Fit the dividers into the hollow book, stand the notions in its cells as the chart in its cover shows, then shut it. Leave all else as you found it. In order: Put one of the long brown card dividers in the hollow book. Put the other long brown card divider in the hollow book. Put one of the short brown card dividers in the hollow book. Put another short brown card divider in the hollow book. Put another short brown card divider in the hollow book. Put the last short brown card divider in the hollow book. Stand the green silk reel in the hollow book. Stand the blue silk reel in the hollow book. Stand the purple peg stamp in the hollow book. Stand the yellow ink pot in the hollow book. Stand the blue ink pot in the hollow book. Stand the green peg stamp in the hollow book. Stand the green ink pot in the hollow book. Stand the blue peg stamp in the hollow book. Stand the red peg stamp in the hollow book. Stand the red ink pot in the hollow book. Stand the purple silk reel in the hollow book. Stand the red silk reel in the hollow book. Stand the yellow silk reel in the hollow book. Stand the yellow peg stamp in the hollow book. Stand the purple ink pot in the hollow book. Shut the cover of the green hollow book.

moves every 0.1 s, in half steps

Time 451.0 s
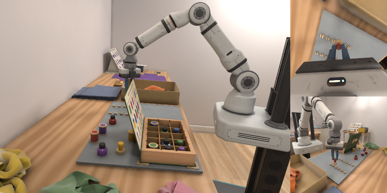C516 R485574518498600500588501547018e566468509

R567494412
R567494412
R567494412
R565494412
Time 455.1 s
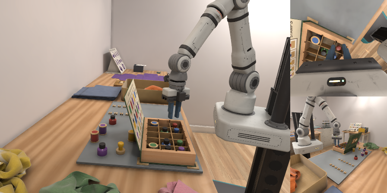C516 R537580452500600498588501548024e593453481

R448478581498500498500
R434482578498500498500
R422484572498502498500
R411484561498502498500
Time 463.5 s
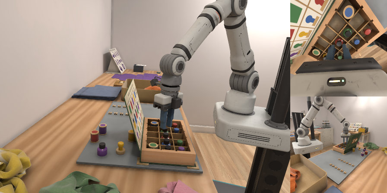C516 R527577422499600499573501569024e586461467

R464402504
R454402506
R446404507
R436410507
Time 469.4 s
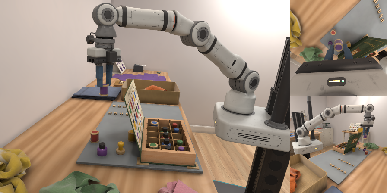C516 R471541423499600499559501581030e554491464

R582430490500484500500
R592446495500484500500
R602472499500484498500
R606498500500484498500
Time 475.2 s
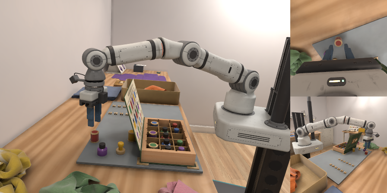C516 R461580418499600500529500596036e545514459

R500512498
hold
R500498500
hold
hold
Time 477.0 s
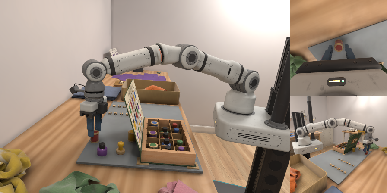C516 R461588418499600499528501596035e544516459

R500500500500500500460
hold
hold
R502486500
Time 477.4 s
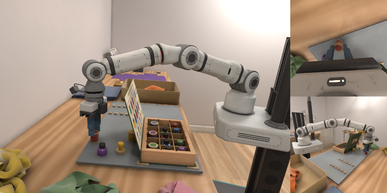C516 R461588418500600499528501596030e544516459

R502464500
R502446500
R502440500
R510432497
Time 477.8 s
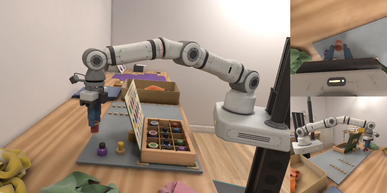C516 R462577418499600499528501596030e545513459

R524416495502502500500
R536404496502506500500
R540400502500512500500
R535396514500518500500
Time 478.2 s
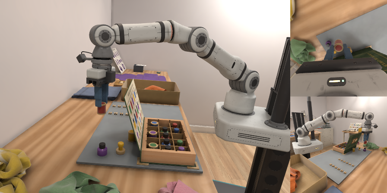C516 R469557418499600499534501594030e551499460

R523394523500522500500
R523396523500522498500
R533398518500520498500
R556414507500514500500
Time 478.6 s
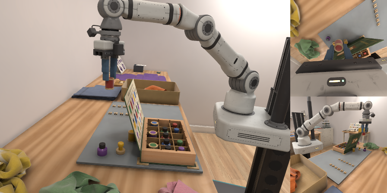C516 R475535422499600499548501588030e557488464

R580438492
R597468479500498500500
R603498471500490500500
R598528469500484498500
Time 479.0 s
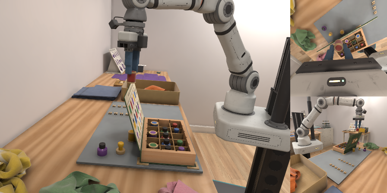C516 R496530418499600499545501589030e573469467

R589552469500478498500
R575574472500474500500
R561588477500474500500
R547596483500474500500
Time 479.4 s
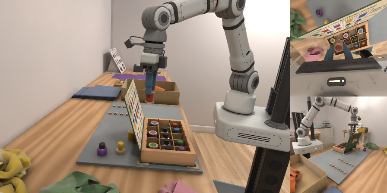C516 R511547412499600499528501596030e583463466

R533602488500472500500
R524604491500472500500
R514602493500474500500
R508586498500480500500
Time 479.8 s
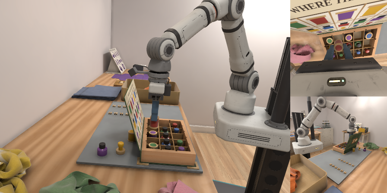C516 R515569410499600499509501600030e581466462

R504562500500486500500
R502534500500490500500
R500514500
R500502500
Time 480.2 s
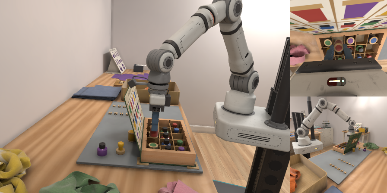C516 R515576410499600499503501600030e579469460

hold
hold
R500508500
R500520500
R500536502
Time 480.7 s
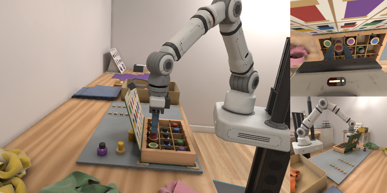C516 R515578410499600499503501600030e578470460

R500544504
R500540502
R500530500
R500520500
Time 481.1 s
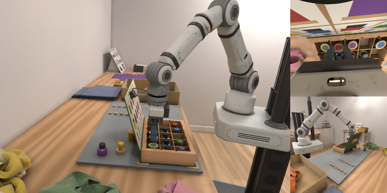C516 R515586411499600499503501600030e575473458

R500512500
R500504500
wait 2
R500500500500500500510
R500500500500500500506
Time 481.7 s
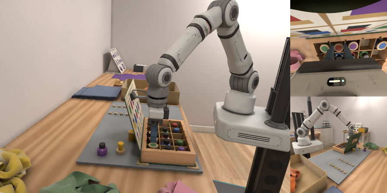C516 R515587411499600499503501600030e575473457

hold
hold
hold
hold
R500490500
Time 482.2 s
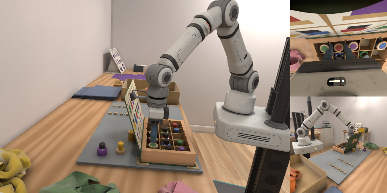C516 R515587411499600499503501600036e575474457

R500472500500496500500
R500452502500488504500
R498440502500476506500
R496436502498468508500
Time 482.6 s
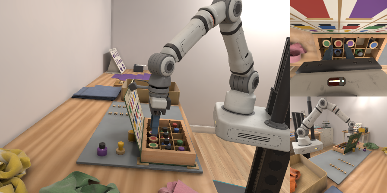C516 R515577411496600499490501600036e578469460

R494434502498464508500
R492436504498462508500
R490438505498462508500
R488440505496462508500
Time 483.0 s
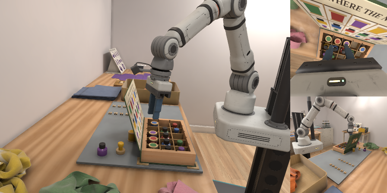C516 R513563412490599495463501593036e584463465

R486442507496462508500
R484444507496462508500
R482448505496462508500
R480450505494462508500
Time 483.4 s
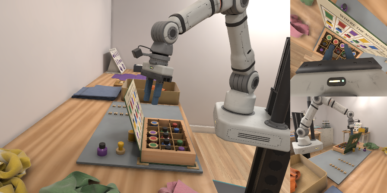C516 R510551413486598489438500579036e588459469

R476452505492464508500
R472454505494464506500
R470458504494462506500
R466462504492462504500
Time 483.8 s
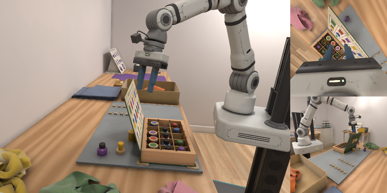C516 R504542414485597480419500559036e588458473

R466466506492462504500
R462470506492462504500
R462476506492462504500
R460482506490462505500
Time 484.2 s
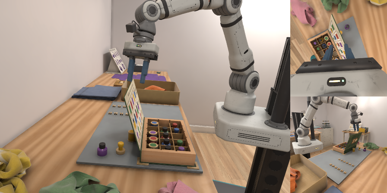C516 R496536415489595471406500534036e583460475

R460486506490462503500
R460494504492462502500
R460500506492462502500
R462506506490462501500
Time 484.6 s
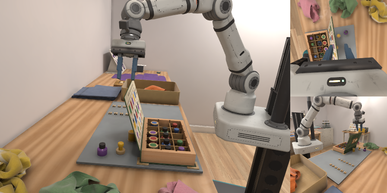C516 R487535416497593463400499506036e574466475

R462512506490464501500
R464520506490464501500
R470526506490462499500
R476530507490462499500
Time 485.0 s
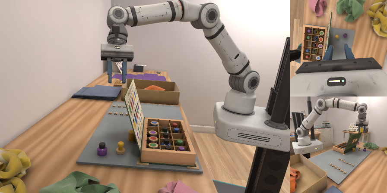C516 R480539418509590457402499478036e563475475

R480534507490462499500
R486536507492462498500
R492540508492462496500
R498544508492462494500
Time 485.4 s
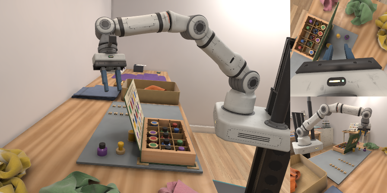C516 R478548419523587457413499451036e553487475

R506544508492464494500
R514546507494464496500
R520548509494462496500
R524550509494462494500
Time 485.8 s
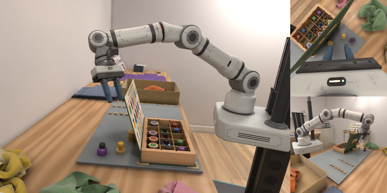C516 R481558421538584461430499429036e547497474

R526550509496462492500
R532550508496462492500
R536554508496462494500
R538556508496462492500
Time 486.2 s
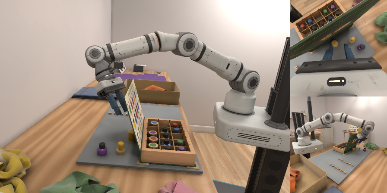C516 R488569423552581471452499412036e544505471

R538556506496464492500
R534552504498472492500
R526538503498480494500
R516524501498488496500
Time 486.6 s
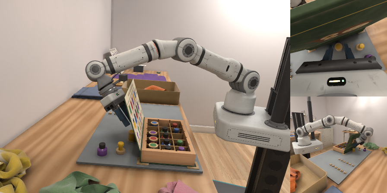C516 R494579424561577480470499405036e543510468

R506510500500494498500
hold
hold
R500500500
R500504500500500500510
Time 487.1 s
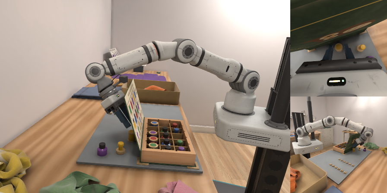C516 R494580424561577481472499404036e542511467

R500512502
R504520502
R508528500
R510526495
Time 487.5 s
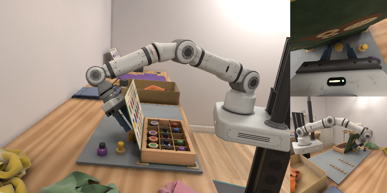C516 R495584424561577481472499404046e542512467

R508518496
R504508498
hold
hold
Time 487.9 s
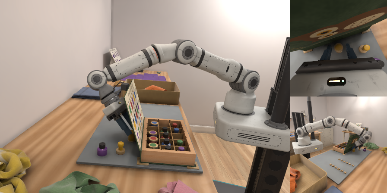C516 R496587423561577481472499404046e542512467

R500500502
hold
R500500500500502500460
R500500500500502500460
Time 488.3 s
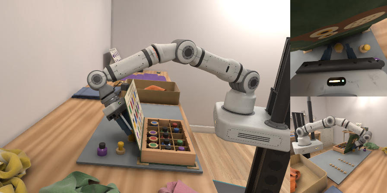C516 R496587423561577481471499404040e542512467

R500500500500500500460
R500500500500500500465
hold
hold
R496488502
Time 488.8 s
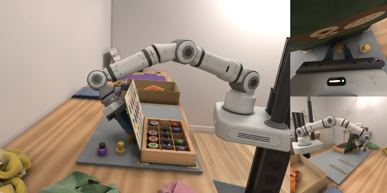C516 R496587424561577481471499404030e542512467

R490468503
R482452505
R480448507
R481454523500508500500
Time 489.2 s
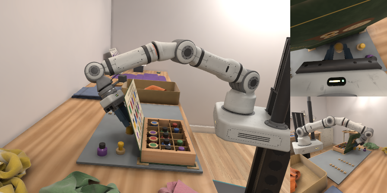C516 R493578425561577481471499404030e542512468

R485464549500516500500
R490474575500522500500
R495484592500526500500
R499490600500528500500
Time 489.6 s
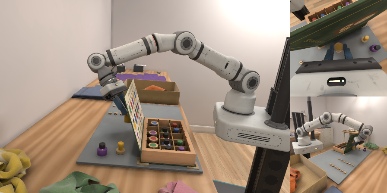C516 R490573439557577472457499410030e543502478

R505494604500528500500
R517496597500530500500
R529496589500532500500
R542494572500534500500
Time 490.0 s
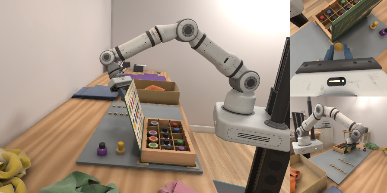C516 R493572460550576459437499422030e548488493

R553494549500536500500
R561494527502536500500
R565496509502536500500
R565496489500536498500
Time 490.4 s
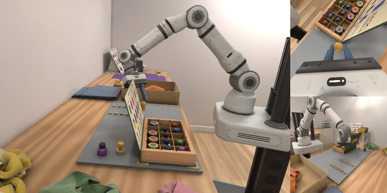C516 R505571467536577447418499442030e561473500

R563496473500536498500
R554496457500536500500
R541498442500536500500
R526500429500536500500
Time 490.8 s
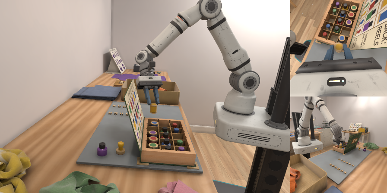C516 R517570458521576439406499467030e573463498

R511500413500536500500
R501504408500536500500
R493508410500534500500
R488512427500528500500
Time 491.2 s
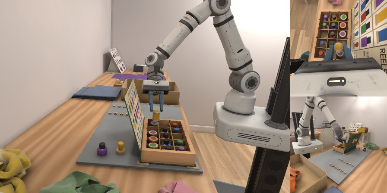C516 R518571440504576435400499492030e578459490

R491516452500520500500
R495514476500512500500
hold
hold
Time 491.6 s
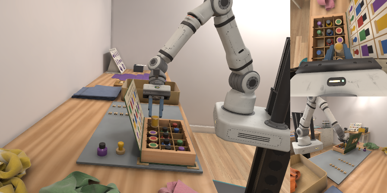C516 R517574433498576435400500503030e578460487

hold
R498500504498516500500
R496502506498530502500
R500502508500536502500
